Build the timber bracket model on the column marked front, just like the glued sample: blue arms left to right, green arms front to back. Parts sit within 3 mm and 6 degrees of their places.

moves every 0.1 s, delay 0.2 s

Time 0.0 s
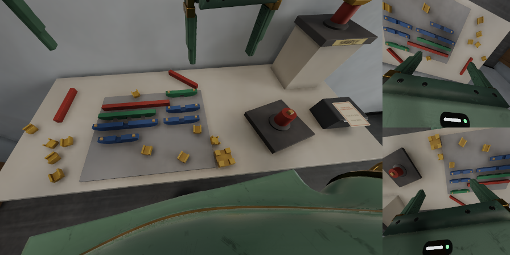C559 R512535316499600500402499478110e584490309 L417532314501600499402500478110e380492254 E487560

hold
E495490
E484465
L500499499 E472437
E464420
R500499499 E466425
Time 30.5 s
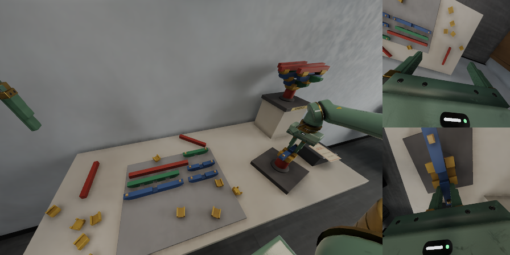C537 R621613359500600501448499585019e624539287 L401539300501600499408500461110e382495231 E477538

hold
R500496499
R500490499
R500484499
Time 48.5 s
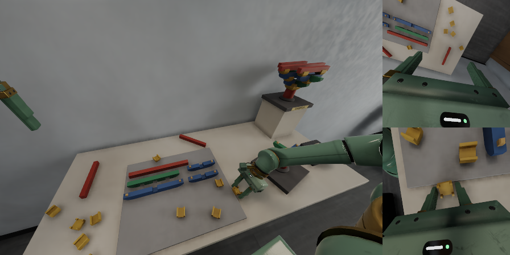C537 R549643322453587483467500594031e618546298 L402538300501600499408500461110e382495231 E477538

R500498500500500500490
R500493500500500500490
R500485500
R500474499
R500467499
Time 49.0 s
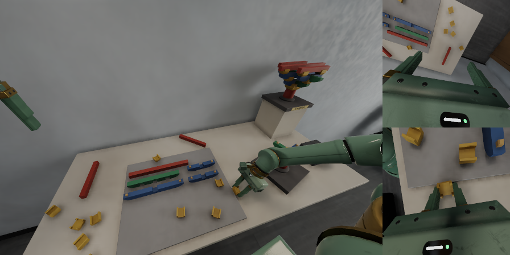C537 R549641322453587483467500594031e618545297 L402538300501600499408500461110e382495231 E477538

R500471499
R500482499
R499491500
hold
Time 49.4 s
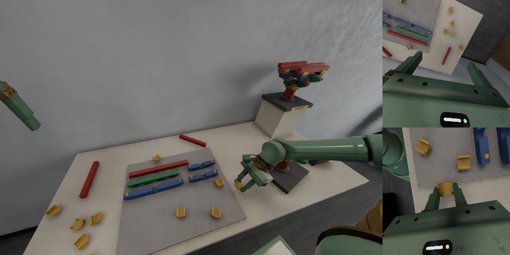C537 R549629322453587484467500594031e622542291 L402538300501600499408500461110e382495231 E477538

hold
hold
R505496503500502499500
R509491506501505498500
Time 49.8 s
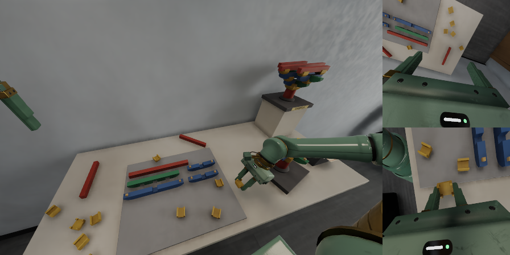C537 R549627322453587483467500594031e623542290 L402538300501600499408500461110e382495231 E477538

R512487509501509497500
R515485511501511496500
R517484513501512495500
R517484513501513495500
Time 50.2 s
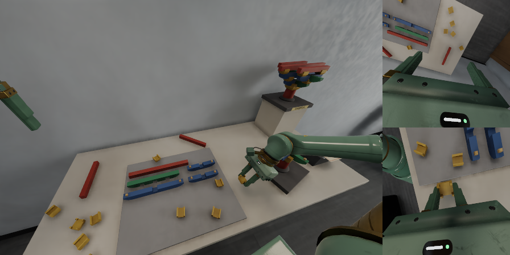C537 R553623325455588489476500597031e624541287 L402538300501600499408500461110e382495231 E477538

R517483513500514495500
R517483513500513495500
R517484513500513495500
R518484513500513495500
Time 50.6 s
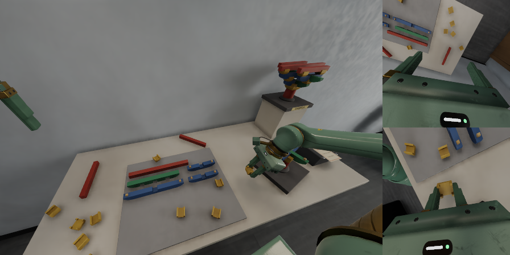C537 R561615331460592498497501600031e627539281 L402538300501600499408500461110e382495231 E477538

R518484513500513494500e502502493 Le500499500
R518485513499513494500
R519486513499513495500
R520486513499513495500
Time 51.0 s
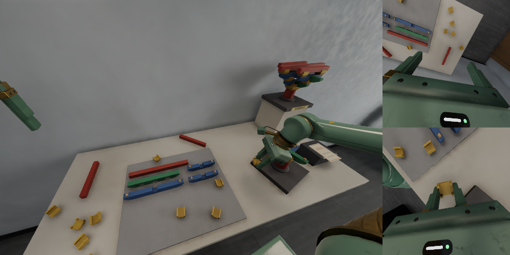C537 R569608337468595505517500599031e628539277 L401539300501600499408500461110e382495231 E477538

R520486513499513495500
R520488513498513495500
R520489514498514495500
R521490515498513495500
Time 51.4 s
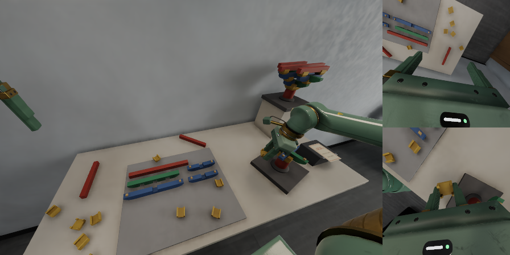C537 R577602343476597509536500593031e629539276 L401539300501600499408500461110e382495231 E477538

R522493514498513495500
R521495513497513495500
R519497513497511496500
R518499512498510496500
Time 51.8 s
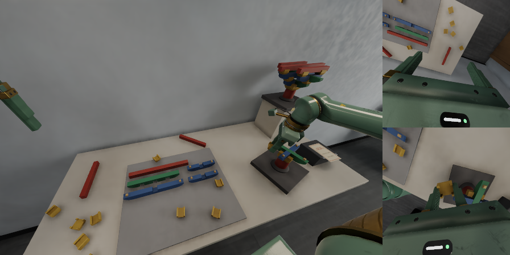C537 R587599349485598509555501584031e628538278 L401539300501600499408500461110e382495231 E477538

R520501513498512496500
R522502514497513496500
R523503514497513496500
R522503514497513496500
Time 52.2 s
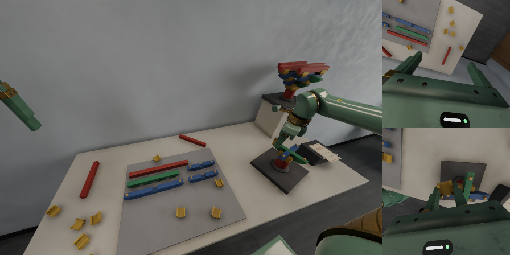C537 R595599355492599507569501573031e626538283 L401539300501600499408500461110e382495231 E477538

R521504513497512497500
R518505512497511497500
R514505509498508497500
R511503507499505498500
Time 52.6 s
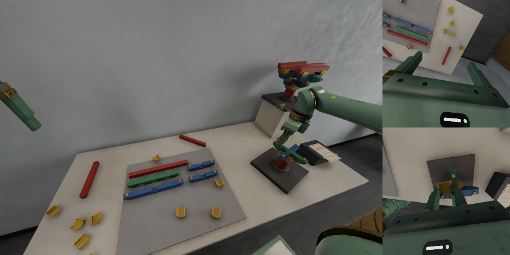C537 R605601361497600503581501558031e624538288 L401539300501600499408500461110e382495231 E477538

R506501503
R502500500
R500500500500500500500
hold
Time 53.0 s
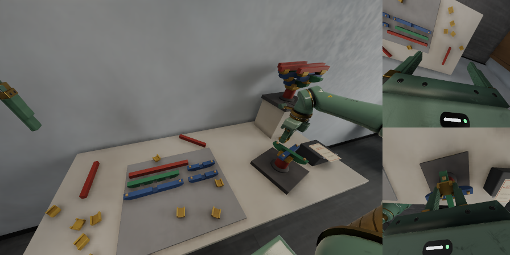C537 R609602364499600501585500553031e622538292 L401539300501600499408500461110e382495231 E477538

hold
R500499499
hold
hold
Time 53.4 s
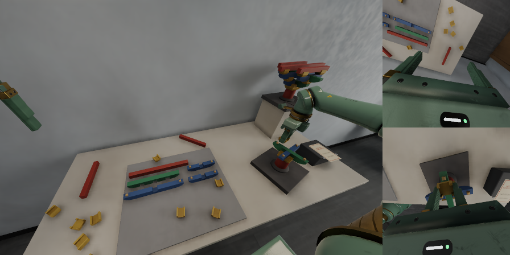C537 R609602364499600501585500553031e622538292 L401539300501600499408500461110e382495231 E477538

hold
R496502504
R493504508
R493505508
R496506505501501500500
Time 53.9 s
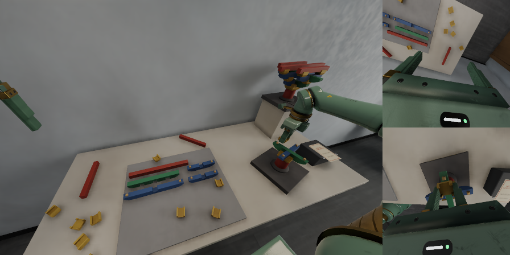C537 R608602365499600501585500553031e621538293 L401539300501600499408500461110e382495231 E477538

R498505501
R500504499
R501505498
R502505498
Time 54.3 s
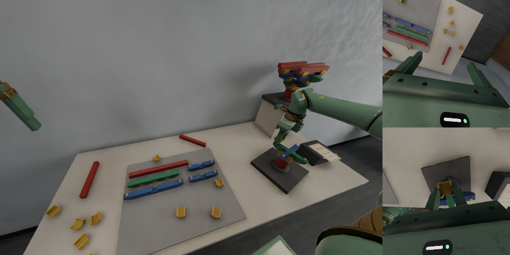C537 R606605367499600501585500552031e620539295 L401539300501600499408500461110e382495231 E477538

R501505498
R500504498
R500502499
hold
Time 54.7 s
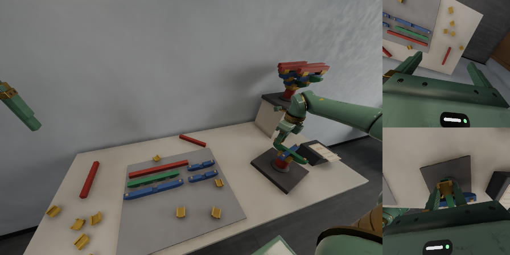C537 R606608366499600501585500552031e620539295 L401539300501600499408500461110e382495231 E477538

hold
R500500500500500500515
R500499500500500500513
hold
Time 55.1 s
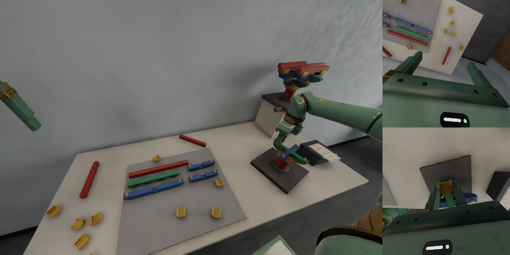C537 R606608366499600501585500552031e620539295 L401539300501600499408500461110e382495231 E477538

hold
R500499499
R500493499
R500485500
R500479500
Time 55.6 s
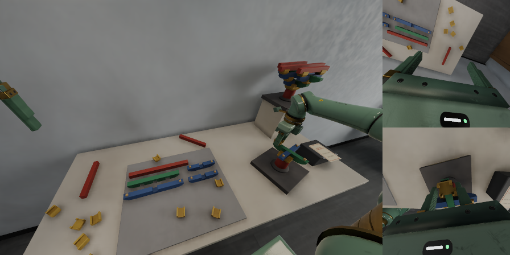C537 R606608366499600501585500552044e620539295 L401539300501600499408500461110e382495231 E477538

R498477498500501499500
R486481493500503500500
R473487487499504500504
R462493481499505500500
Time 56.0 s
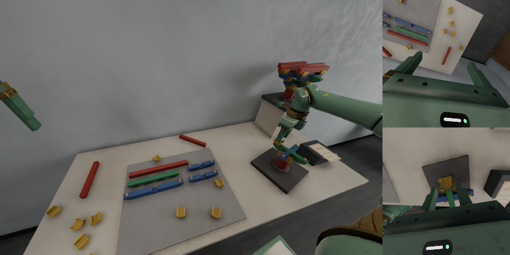C537 R606600366500600502586499551044e621538294 L401539300501600499408500461110e382495231 E477538

R453497478500506500500
R450499477500506500500
R450501476499506500500
R452506477499506500500
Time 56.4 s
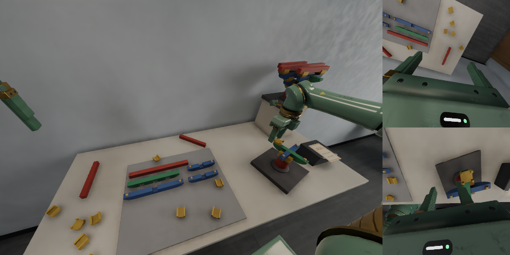C537 R590596359500600502589499545048e622538292 L401539300501600499408500461110e382495231 E477538

R453513478499506501500
R456521479499506501500e490501516
R458527480499506501500e487501519
R459531481500506501500
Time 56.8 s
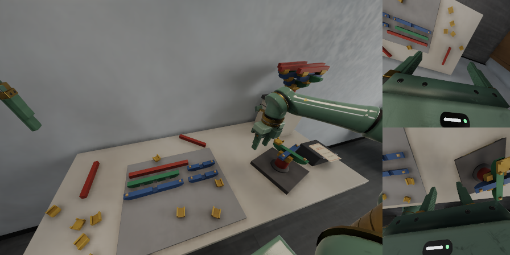C537 R569599349500600501593499536048e620539296 L401539300501600499408500461110e382495231 E477538

R460533481500506500500
R461534481500506500500
R462534482500506501500
R464533483500506501500
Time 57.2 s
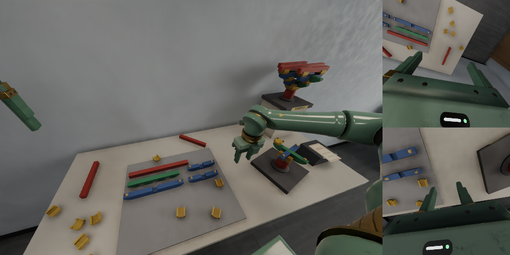C537 R551612340501600500596499527048e613541305 L401539300501600499408500461110e382495231 E477538

R467530485500505501500
R475522489500504501500
R485513492
R493506496
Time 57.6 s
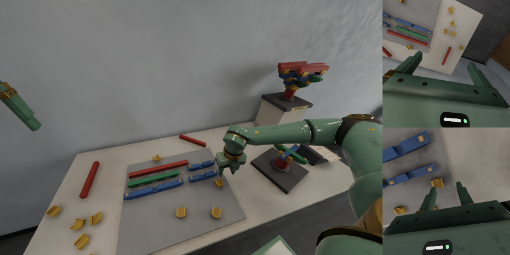C537 R535627333500600500598500519048e602548314 L401539300501600499408500461110e382495231 E477538

R498501499500500500500
hold
hold
R500500499
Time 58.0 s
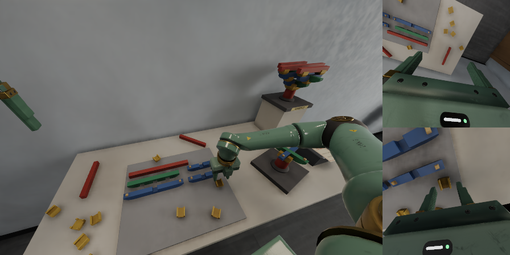C537 R531630331500600500599500517048e598551316 L401539300501600499408500461110e382495231 E477538

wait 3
R499506498
R498513497
R498520497
R498523498
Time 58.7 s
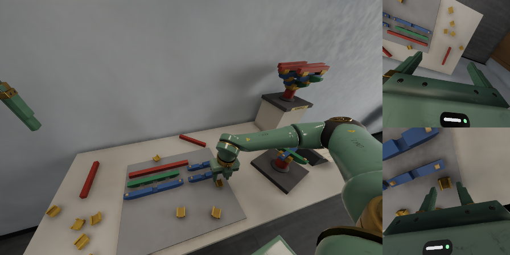C537 R530632330500600500599500517048e598552316 L401539300501600499408500461110e382495231 E477538

R499518499
R500511500
R501505500
hold
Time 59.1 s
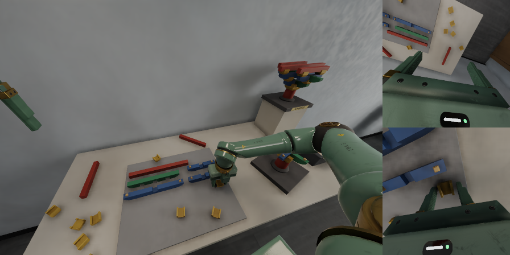C537 R529641329500600500599500517048e595556317 L401539300501600499408500461110e382495231 E477538

hold
R500500499500500500460
R500500499500500500460
R500499500500500500463
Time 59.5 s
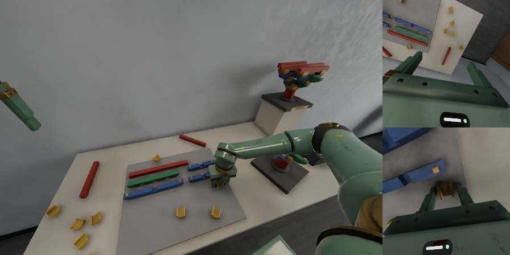C537 R530642329500600500599500517048e595557317 L401539300501600499408500461110e382495231 E477538

R500499500
R500499500
R500494499
R500487499
R500477500
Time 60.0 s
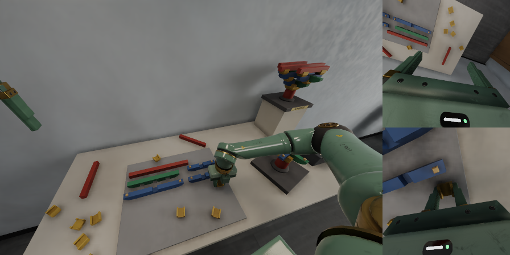C537 R530642329500600500599500517031e595557317 L401539300501600499408500461110e382495231 E477538

R500471500
R500476499
R500485499500500500500
R500493500e501493501
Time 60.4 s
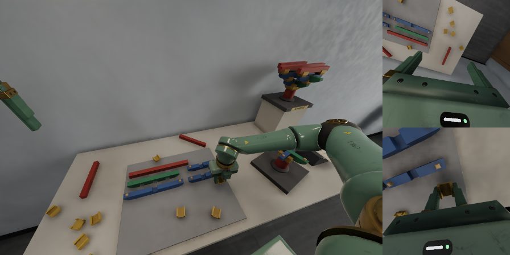C537 R530633330500600500599500517031e597553316 L401539300501600499408500461110e382495231 E477538

hold
R500499499
hold
R501499500
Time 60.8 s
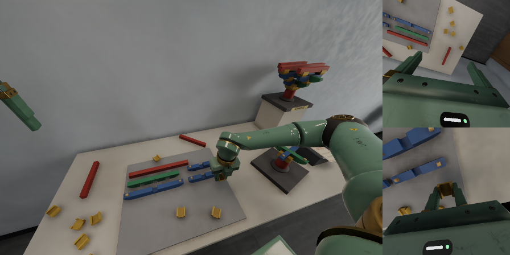C537 R530629330500600500599500517031e598550317 L401539300501600499408500461110e382495231 E477538

R505493503500502500500
R510485507500504500500
R518475513500509500500
R524466518500513500500
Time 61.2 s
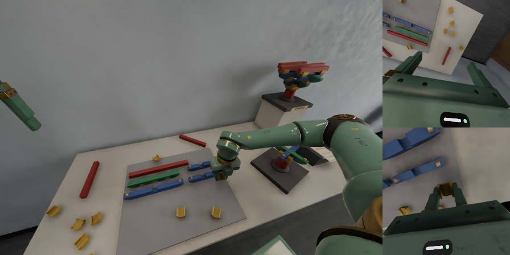C537 R531627330500600500599500516031e599549316 L401539300501600499408500461110e382495231 E477538

R528462520500515500500
R529462521500515499500
R531463521499515499500
R533465522499515500500
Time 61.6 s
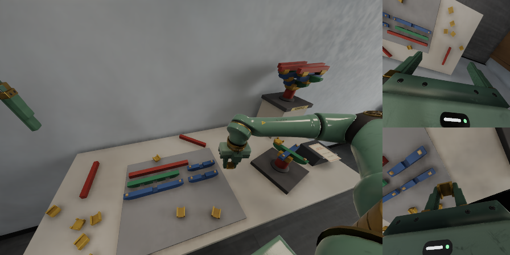C537 R540614338499600500600501498031e607543310 L401539300501600499408501461110e382495231 E477538

R535469522500515500500
R538474522500515499500
R539483520500514499500
R540492517500513499500
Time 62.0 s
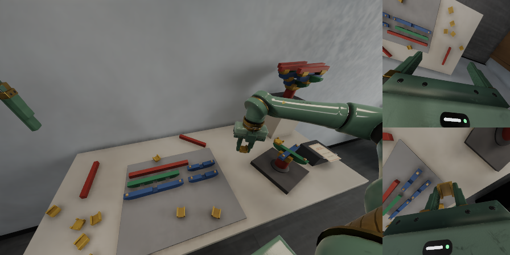C537 R555598347499600500597501475031e614538304 L401539300501600499408501461110e382495231 E477538

R544497516500514500500
R548499515500515500500
R551500512500515499500
R552501509500515499500
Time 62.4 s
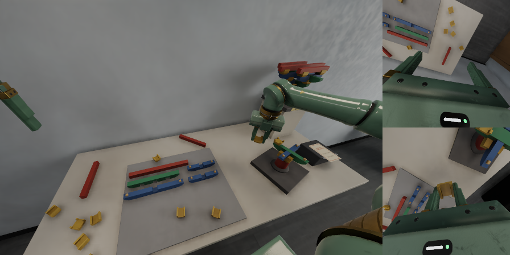C537 R573594356499600499589500455031e618537298 L401539300501600499408501461110e382495231 E477538

R553500506501515499500
R553500503501515499500
R552501500500515500500
R551503499500515500500
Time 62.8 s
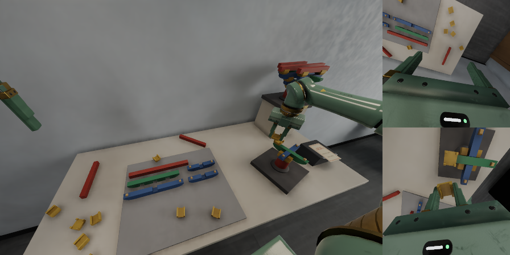C537 R596594360499600499577500436031e622537292 L401539300501600499408501461110e382495231 E477538

R546510498500514499500
R537517498500513499500
R521519498500509499500
R508516499501505499500
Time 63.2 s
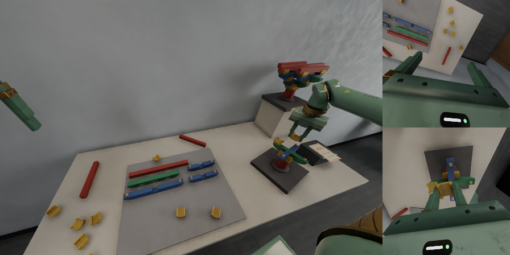C537 R618596360499600499560500420031e624537288 L401539300501600499408501461110e382495231 E477538

R502508500
R500502499
hold
hold
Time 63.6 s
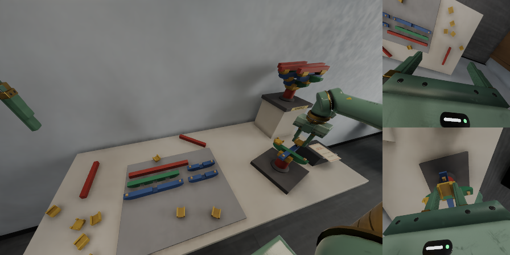C537 R624603360500600500552500415031e624538287 L401539300501600499408500461110e382495231 E477538

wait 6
R500499500
hold
R500499500
hold
hold
R504501503
R508504506
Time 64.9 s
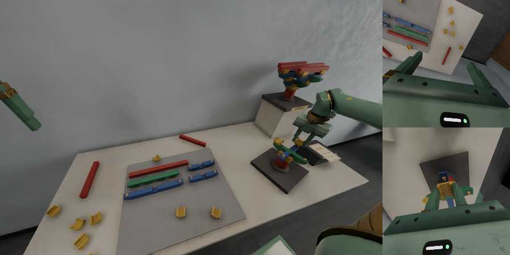C537 R624603360500600500553500415031e624538287 L401539300501600499408500461110e382495231 E477538

R508506506
R506506505
R502505502501501500500
R499505500
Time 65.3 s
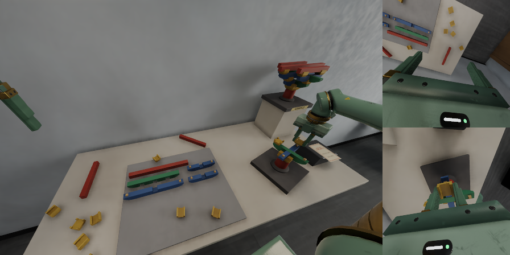C537 R626604362500600500553500415031e623538290 L401539300501600499408500461110e382495231 E477538

R498505498
R498505498
R499504499
R500504499
